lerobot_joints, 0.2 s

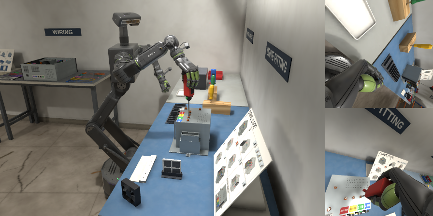R joints 80 81 -48 83 63 -92 34, 448 -600 335, 0 3 -100, 77 -64 -2, 36, tips 15 18 125, 21 69 125, 4 69 125, -13 66 121, -28 65 109. L joints 75 74 -123 131 -138 -2 -28, 307 95 111, -1 -100 4, -53 4 85, 0, tips 15 -44 124, 21 -54 126, 4 -51 125, -13 -51 121, -28 -53 109. Torso joints 422. Base. Camera 372 -1775 676, -5 93 -37, 100 4 -3
{"right_j1.pos": 80.1, "right_j2.pos": 80.8, "right_j3.pos": -48.1, "right_j4.pos": 83.1, "right_j5.pos": 62.8, "right_j6.pos": -91.8, "right_j7.pos": 34.1, "right_grip.pos": 37, "right_thumb_x.pos": 15.1, "right_thumb_y.pos": 18.3, "right_thumb_z.pos": 124.5, "right_index_x.pos": 21.1, "right_index_y.pos": 68.8, "right_index_z.pos": 125.0, "right_middle_x.pos": 4.2, "right_middle_y.pos": 69.1, "right_middle_z.pos": 124.5, "right_ring_x.pos": -12.7, "right_ring_y.pos": 65.7, "right_ring_z.pos": 121.3, "right_little_x.pos": -28.0, "right_little_y.pos": 65.2, "right_little_z.pos": 109.5, "left_j1.pos": 75.2, "left_j2.pos": 73.9, "left_j3.pos": -122.9, "left_j4.pos": 130.9, "left_j5.pos": -138.0, "left_j6.pos": -2.2, "left_j7.pos": -27.7, "left_grip.pos": 0, "left_thumb_x.pos": 14.8, "left_thumb_y.pos": -44.1, "left_thumb_z.pos": 124.2, "left_index_x.pos": 21.1, "left_index_y.pos": -54.2, "left_index_z.pos": 125.8, "left_middle_x.pos": 4.4, "left_middle_y.pos": -50.6, "left_middle_z.pos": 125.4, "left_ring_x.pos": -12.8, "left_ring_y.pos": -50.8, "left_ring_z.pos": 121.5, "left_little_x.pos": -27.7, "left_little_y.pos": -52.9, "left_little_z.pos": 109.3, "t1.pos": 421.6, "forward.pos": 0.0, "left.pos": 0.0, "turn_left.pos": 0.0}

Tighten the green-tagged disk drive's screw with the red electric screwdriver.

{"right_j1.pos": 78.9, "right_j2.pos": 81.5, "right_j3.pos": -48.5, "right_j4.pos": 83.7, "right_j5.pos": 63.3, "right_j6.pos": -90.4, "right_j7.pos": 34.7, "right_grip.pos": 21, "right_thumb_x.pos": 18.8, "right_thumb_y.pos": 61.3, "right_thumb_z.pos": 108.4, "right_index_x.pos": 20.4, "right_index_y.pos": 46.6, "right_index_z.pos": 117.1, "right_middle_x.pos": 4.6, "right_middle_y.pos": 54.5, "right_middle_z.pos": 118.6, "right_ring_x.pos": -11.6, "right_ring_y.pos": 60.3, "right_ring_z.pos": 119.9, "right_little_x.pos": -27.9, "right_little_y.pos": 65.2, "right_little_z.pos": 109.5, "left_j1.pos": 75.1, "left_j2.pos": 73.9, "left_j3.pos": -122.8, "left_j4.pos": 130.9, "left_j5.pos": -137.9, "left_j6.pos": -2.1, "left_j7.pos": -27.6, "left_grip.pos": 0, "left_thumb_x.pos": 14.8, "left_thumb_y.pos": -48.0, "left_thumb_z.pos": 123.0, "left_index_x.pos": 20.8, "left_index_y.pos": -51.2, "left_index_z.pos": 124.8, "left_middle_x.pos": 4.5, "left_middle_y.pos": -49.6, "left_middle_z.pos": 124.9, "left_ring_x.pos": -12.8, "left_ring_y.pos": -50.7, "left_ring_z.pos": 121.5, "left_little_x.pos": -27.7, "left_little_y.pos": -53.1, "left_little_z.pos": 109.3, "t1.pos": 421.6, "forward.pos": 0.1, "left.pos": -0.1, "turn_left.pos": 0.0}
